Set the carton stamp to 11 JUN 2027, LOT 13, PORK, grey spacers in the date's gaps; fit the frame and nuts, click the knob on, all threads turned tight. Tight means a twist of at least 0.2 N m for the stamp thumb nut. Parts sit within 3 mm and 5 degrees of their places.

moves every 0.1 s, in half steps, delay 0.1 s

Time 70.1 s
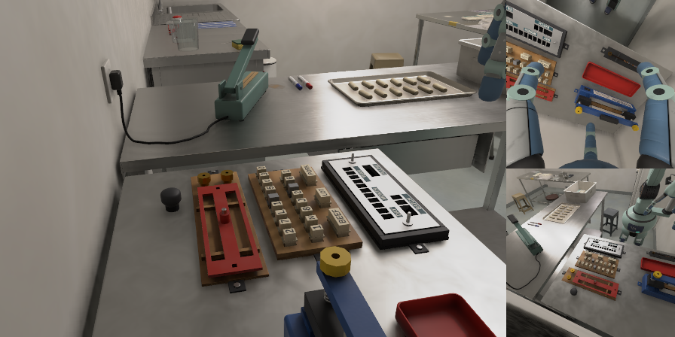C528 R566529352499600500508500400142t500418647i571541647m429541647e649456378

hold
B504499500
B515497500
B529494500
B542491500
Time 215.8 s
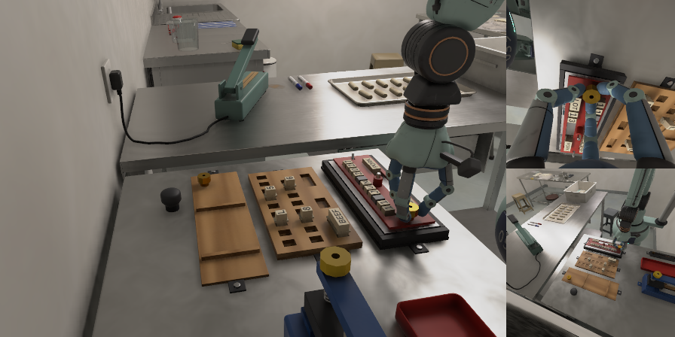C528 R557594391500600500406500534020t500483646i517509646m486509647e599455391

R500498500500620500500
R500498500500618500500
R500500500500620500500i482492491
R500498500500618500500
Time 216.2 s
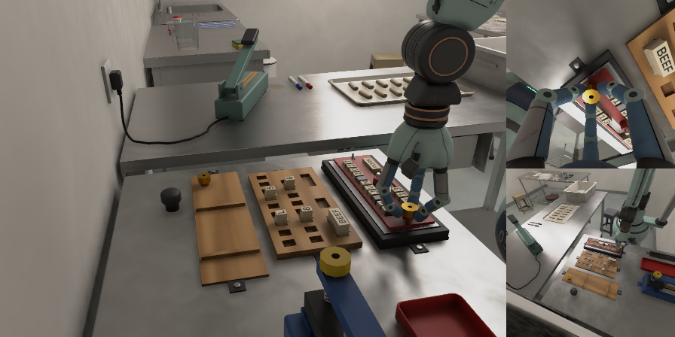C528 R557594391500600500458500591020t500482646i517509646m486509646e599455391

R498498499500618500500
R498500499501620498500
R498500499501620498500
R500498500502620501500
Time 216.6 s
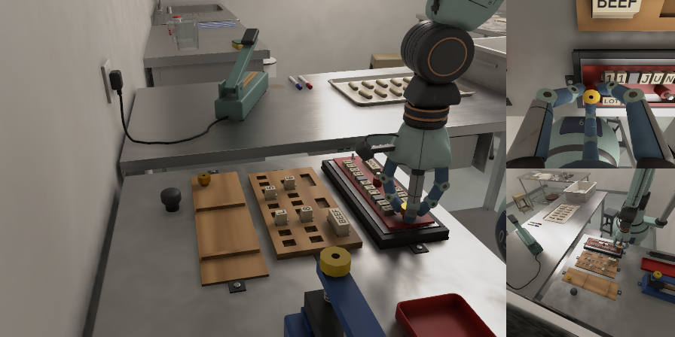C528 R557594391500600500545500589020t500482646i517509646m485508647e599455391

R500498500502618501500
R500500500500612500500
R499500502500570500500
R499498502500526500500
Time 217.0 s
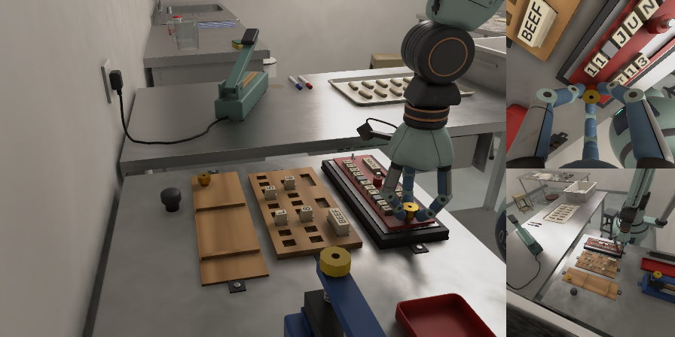C528 R557594391500600500597500525020t500482646i517510646m485508647e599455391

hold
hold
R500498500500496500500t501509496i487493494m512494494
R500496500500488500500t500503499i495498498m504498498
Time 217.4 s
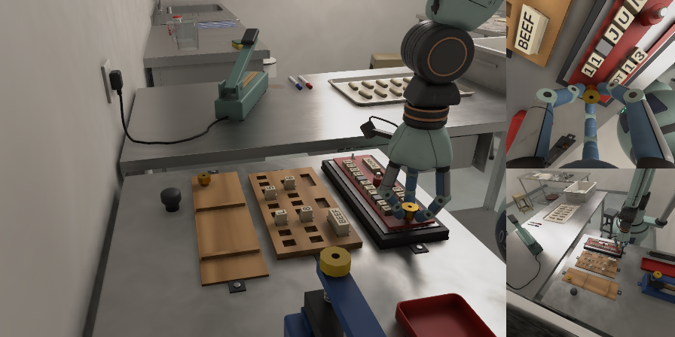C528 R557594391500600500597500523020t500482646i517510646m485508647e599455391

R501492503500448500500t500499500i501500500m499501500
R501490503500404500500t500497500i503501500m498502500
R501492503500384500500t500495500i505502500m497503500
R500498500500382500500t500494500i505502500m495504499
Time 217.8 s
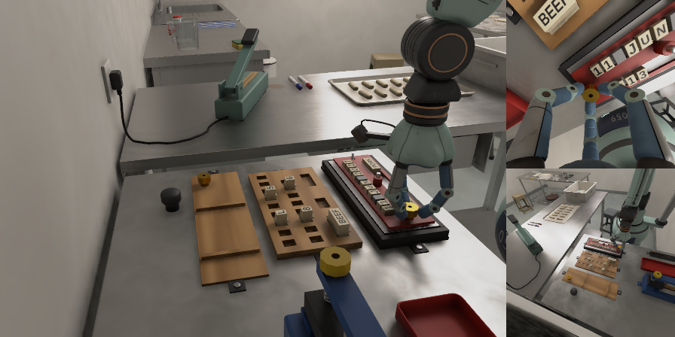C528 R557593391500600500567500574027t500479647i519511646m482510647e600455391

R500500500500380500500t500495500i502501500m496503500
R500500500498380499500t500498500
R500500500498382499500m499500500
R500500500499382502500
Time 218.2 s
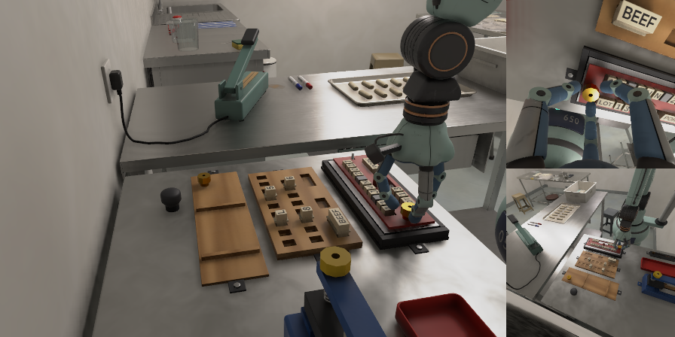C528 R557593391500600500495500600034t500474647i522513647m478513647e600455391

R500500500499380502500
R500500500500382500500
R500500500500382500500
R500500500498382499500
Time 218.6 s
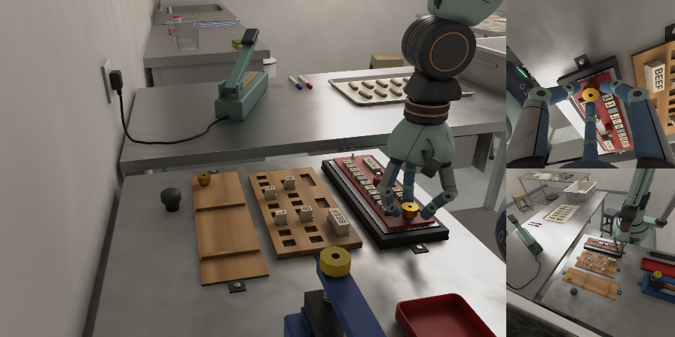C528 R557593391500600500419499558034t500475647i521513647m478512647e601455391

R500500500498382499500
R500500500500380500500
R500500500500382500500
R500500500500382500500
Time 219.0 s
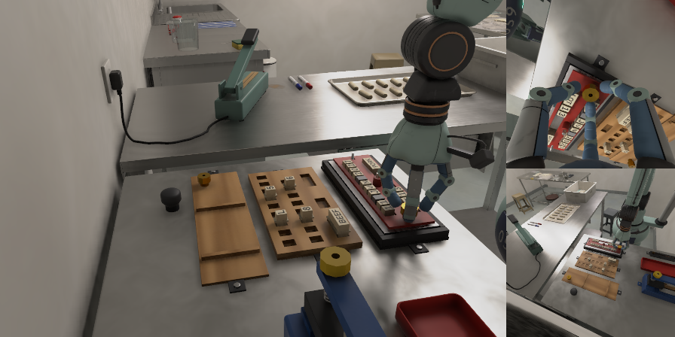C528 R557593391500600500404500473034t500475647i521513647m478512647e600455391

R500500500499382502500
R500500500499382502500
R500500500500382500500
R500500500500380500500
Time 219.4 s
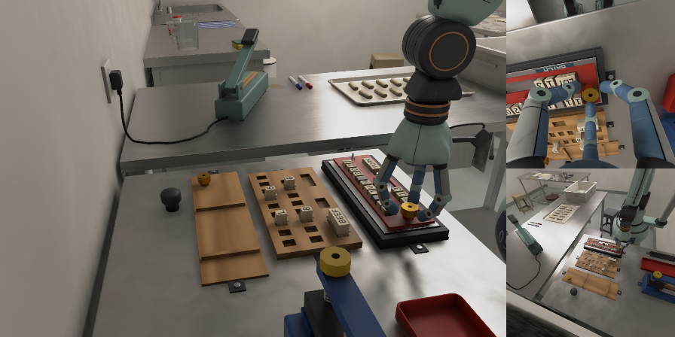C528 R557593391500600500471500404034t500475647i521513647m478512647e601455391

R500500500500382500500
R500500500500382500500
R500502500500380500500
R500502500500382500500
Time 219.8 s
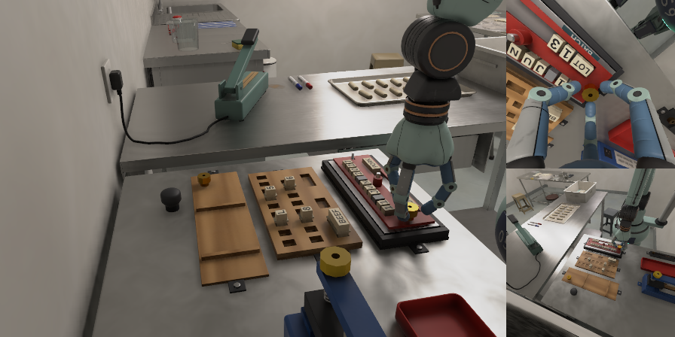C528 R557593391500600500547500412034t500475647i521513647m478512647e600455391

R500500500500382500500
R500500500500388500500
R500500500500430500500
R500500500500476500500
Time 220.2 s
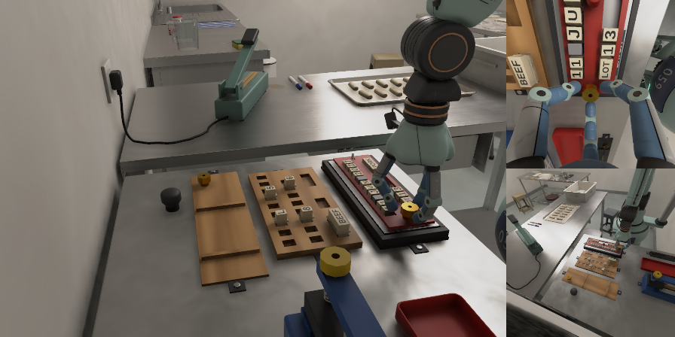C528 R557593391500600500597500477034t500475647i521513647m478512647e600455391

hold
hold
R500500500500502500500t500505500i496498500m505498500
R500500500500506500500
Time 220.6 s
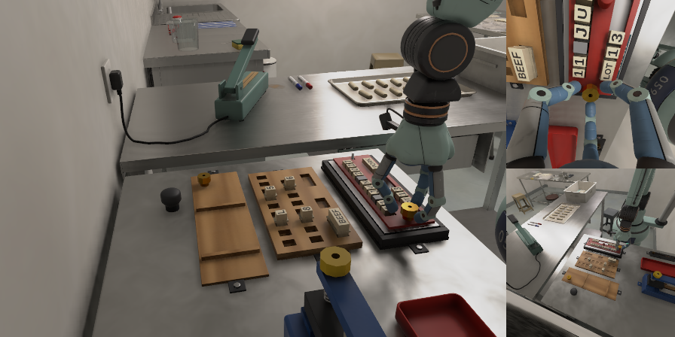C528 R557593391500600500598500479034t500475647i521512647m478512647e600455391

R500500500500510500500t500505500i496497500m505497500
R500500500500518500500t500505500i496497500m504497500
R500500500500556500500t500503499i497498498m504498498
R500500500500596500500t500507497i491495496m509494495
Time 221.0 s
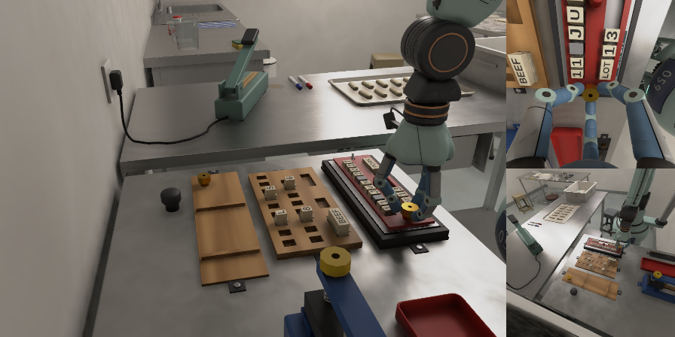C528 R557593391500600500591500458023t500481647i517509647m484510647e600455391

R500502500500614500500t500511494i485492492m514490491
R500500500500618500500t500512494i484492492m515490491
R500500500500618500500i485492492m514490492
R500500500500618500500i486492492
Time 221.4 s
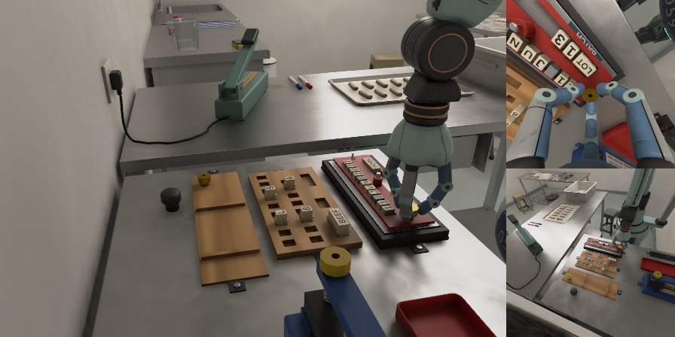C528 R557593391500600500526500404020t500482646i516509646m485510646e600455391

R500498500501618498500
R500498500501616498500
R500498500500618500500
R500498500500620500500
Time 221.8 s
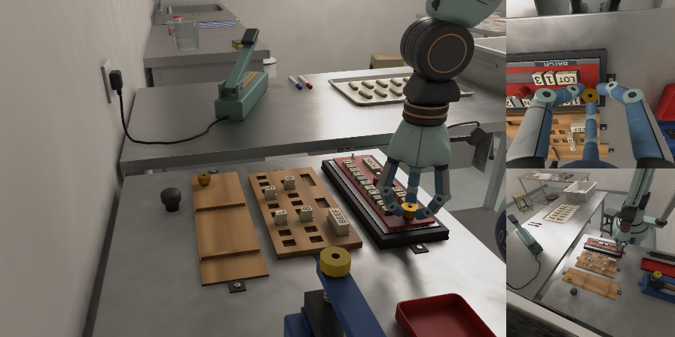C528 R557593391500600500451500413020t500482646i516509646m485510646e600455391

R502498501500618500500
R500498500500616500500
R500498500501618498500
R500498500501618498500
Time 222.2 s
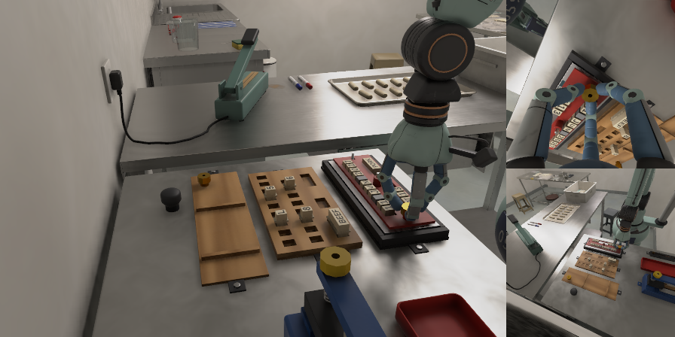C528 R557593391500600500402500482020t500482646i515509646m485510646e600455391

R501498498500618500500m513489492
R501498498502618501500
R500498500500620500500
R500498500500618500500
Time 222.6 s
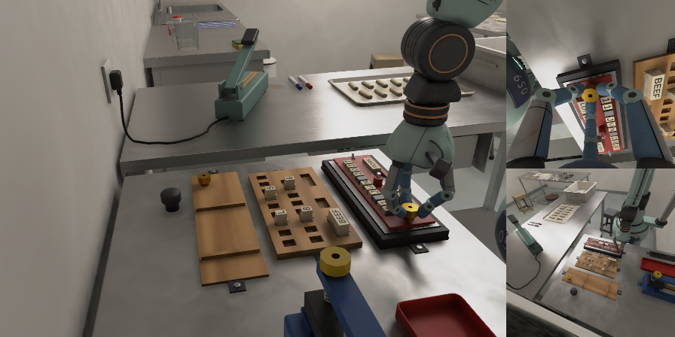C528 R557593391500600500432500574020t500482646i515509646m485509646e600455391

R500498500501618498500
R500498500501618498500
R500498500502618501500
R501498498502618501500
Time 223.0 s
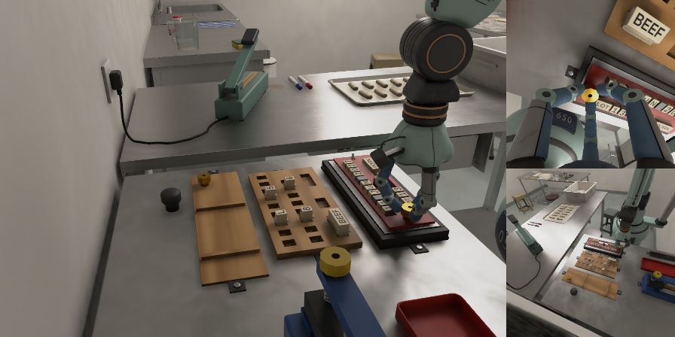C528 R557593391500600500503500600020t500481646i515509645m485509646e600455391

R501498498500618500500
R500498500500618500500
R500498500500618500500
R500498500501610498500
